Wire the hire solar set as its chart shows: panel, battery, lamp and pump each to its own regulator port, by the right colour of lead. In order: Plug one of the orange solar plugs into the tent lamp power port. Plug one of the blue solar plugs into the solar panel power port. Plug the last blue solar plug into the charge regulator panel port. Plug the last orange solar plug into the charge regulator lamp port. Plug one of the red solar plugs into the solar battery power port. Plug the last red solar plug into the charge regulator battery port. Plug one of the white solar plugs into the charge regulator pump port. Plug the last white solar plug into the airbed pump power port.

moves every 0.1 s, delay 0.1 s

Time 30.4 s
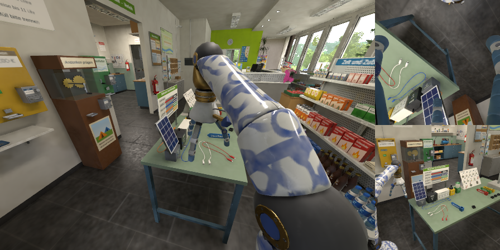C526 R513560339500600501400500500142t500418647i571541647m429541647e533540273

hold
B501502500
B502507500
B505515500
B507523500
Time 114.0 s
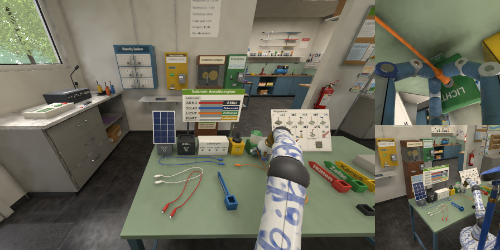C526 R616632412500588547452459577009t500489631i513508633m490501631e571571315

hold
R500500501
R501500502
hold
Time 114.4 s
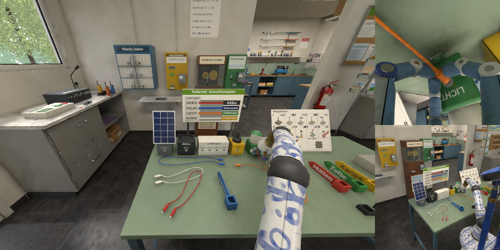C526 R616632412500588547452459577008t500488631i513508633m490501631e571571315

hold
hold
R500499501501500500500t500507496i485491490m512498492
R500498502503500500500i484491489m513497492
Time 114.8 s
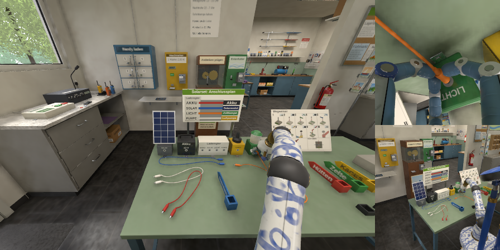C526 R616632412500588548452458577008t500488631i513508633m490501631e571571315

R500498501504500500500t500508495m513497491
R500497501504500500500i484491489
R500496501505500500500
R501496501506500500500m513499492
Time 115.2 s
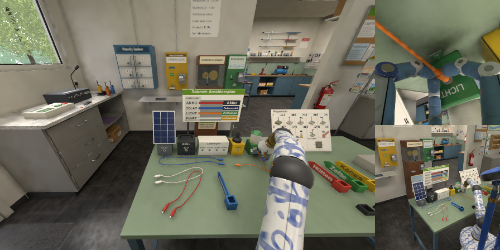C526 R616631413500585552452454575007t500489630i513508633m491499630e571569313

R501496503505500500500
R500498505
R499499506502500500500
R499499507503500500500
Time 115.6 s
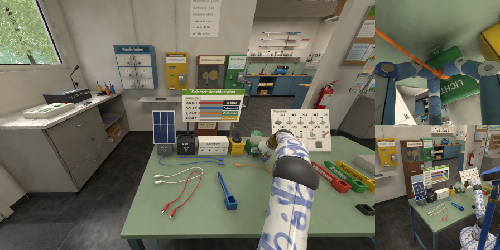C526 R617630413500582557452450572007t500489630i513507633m492498630e571567311

R499499508
R499499509502500500500
R499500509502500500500
R498500509502500500500
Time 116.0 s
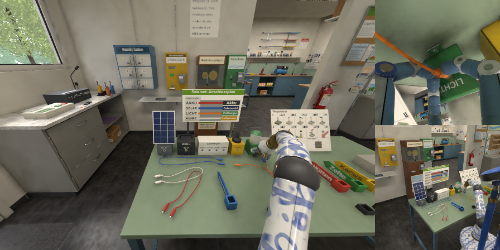C526 R617630415500581559452448571008t500488629i515505633m492497630e572567312

hold
hold
R498500505
R498500501
R498500499
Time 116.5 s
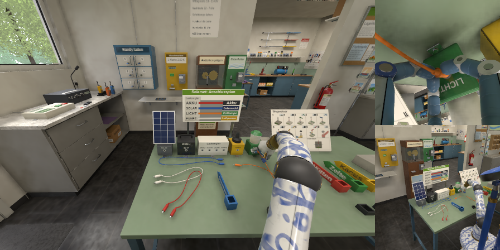C526 R617630414500580560452448570008t500488629i515505633m492497630e572567311

R498500497
Ri483491488
Rt500506497i487492491m509498493
Rt500502499i496496497m504499498
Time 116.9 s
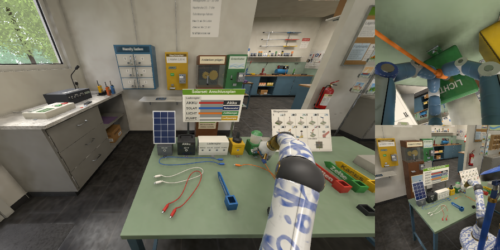C526 R617630413500580560452447570007t500489630i513508633m492498631e572565309

Rt500499500i501499500m499500500
Rt500498500i501500500m499501500
Rt500498499i501500499m498501499
Rt500497499i502501499
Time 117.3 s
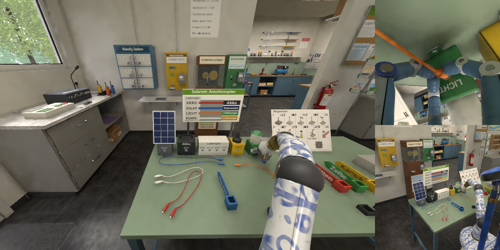C526 R617630413500580560452447570010t500487630i515508634m490499631e572565309

Rt500494501i504502499m494505501
Rt500490502i507504499m490510502
Rt500493502i504503499m491510502
hold
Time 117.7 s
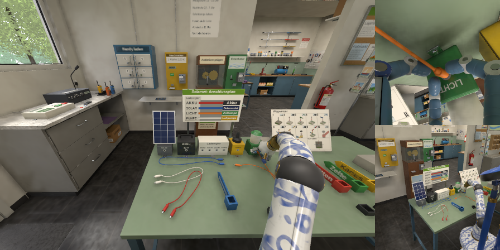C526 R617630413500580560452447570023t500480631i520511633m484505631e572565309

Rt500499501i499500500m496506502
Rm496507502
Rm495508503
R499499499m495509503
R499499497
